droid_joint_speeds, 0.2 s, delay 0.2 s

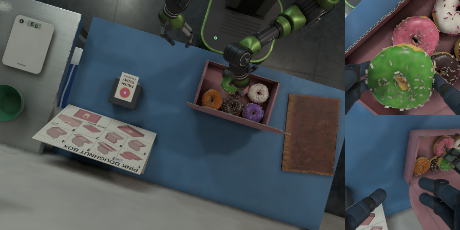R joints 21 -3 135 -7 -103 -111, 456 -302 232, 38 40 -83, -17 92 36, 43, tips 0 -30 145, 12 29 147, -12 29 146. L joints -39 19 87 -40 -96 -102, 527 -47 110, 4 -3 -100, 69 72 1, 74, tips 0 45 146, 12 -45 147, -12 -45 147. Torso joints 679. Base. Camera 768 -239 1377, -3 -1 -100, -29 96 0

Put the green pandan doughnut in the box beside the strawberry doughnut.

[-0.01, 0.00, 0.00, 0.00, 0.00, 0.00, 0.66, 0.000, 0.000, 0.000, 0.000, 0.000, 0.000, 0.000, 0.000, 0.000, -0.03, 0.01, -0.45, 0.02, 0.32, 0.31, 0.44, 0.000, 0.000, 0.000, 0.000, 0.000, 0.000, 0.000, 0.000, 0.000, 0.000, 0.000, 0.000, 0.00]
